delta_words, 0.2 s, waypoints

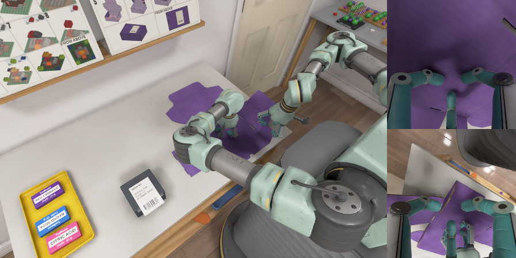R 339 735 556, -9 99 11, -80 0 -60, 40, tips 0 -29 132, 24 14 133, -24 14 133. L 165 823 606, 5 98 16, -99 7 -12, 37, tips 0 27 129, 20 -12 129, -25 -15 132. Base. Camera 1624, 2 80 59, 100 -2 0

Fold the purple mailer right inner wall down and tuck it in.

R right 2 down 34 away 2 tipaway 0 close 8t500505500i496498500m504498500 L right 2 down 8 near 2 tipright 1 open 6t500502504i505497504m501500500 B500500500
